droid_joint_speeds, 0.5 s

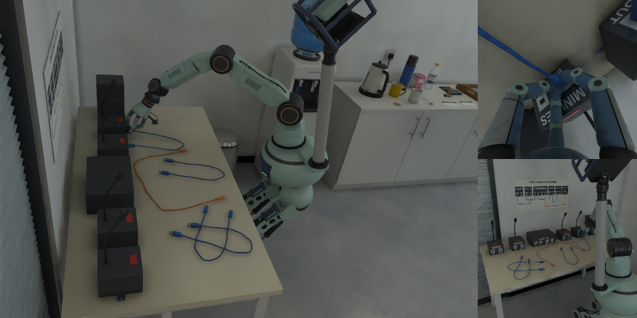R joints 27 47 75 48 27 -77, 645 -275 799, 54 3 -84, 82 21 53, 9, tips 0 -11 143, 23 0 144, -3 -2 142. Torso joints 190. Base. Camera 823 1493 1821, -34 -77 -54, -94 31 14

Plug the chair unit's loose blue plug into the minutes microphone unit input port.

[-0.01, 0.04, -0.08, -0.06, 0.02, 0.07, 0.88, 0.000, 0.000, 0.000, 0.000, 0.000, 0.000, 0.000, 0.000, 0.000, 0.000, 0.000, 0.000, 0.000]
